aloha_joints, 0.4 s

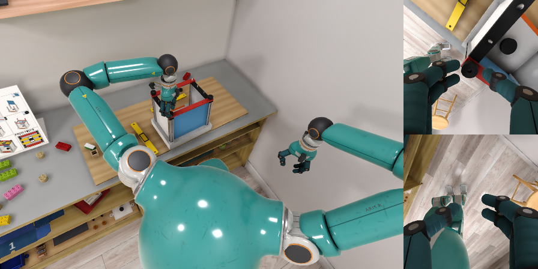R joints -18 139 36 130 128 -63 145, 298 -242 265, 3 1 -100, -6 -100 -1, 31, tips 0 -25 145, 12 23 147, -12 23 147. L joints 99 87 -77 118 -71 89 50, 376 290 273, 0 0 -100, 100 -3 0, 31, tips 0 25 146, 12 -23 146, -12 -23 146. Torso joints 487. Base. Camera -240 -3 1001, 59 13 -79, 32 -94 8
[1.733, 1.525, -1.351, 2.055, -1.239, 1.561, 0.875, 0.25, 0.000, 0.025, 0.146, 0.012, -0.023, 0.146, -0.012, -0.023, 0.146, -0.308, 2.428, 0.626, 2.262, 2.225, -1.092, 2.534, 0.24, 0.000, -0.025, 0.145, 0.012, 0.023, 0.147, -0.012, 0.023, 0.147, 0.487, 0.000, 0.000, 0.000]

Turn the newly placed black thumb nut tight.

[1.783, 1.532, -1.427, 2.059, -1.234, 1.534, 1.811, 0.24, 0.000, 0.025, 0.146, 0.012, -0.023, 0.146, -0.012, -0.023, 0.146, -0.312, 2.431, 0.626, 2.261, 2.226, -1.089, 2.533, 0.24, 0.000, -0.024, 0.145, 0.012, 0.023, 0.146, -0.012, 0.023, 0.146, 0.488, 0.000, 0.000, 0.000]
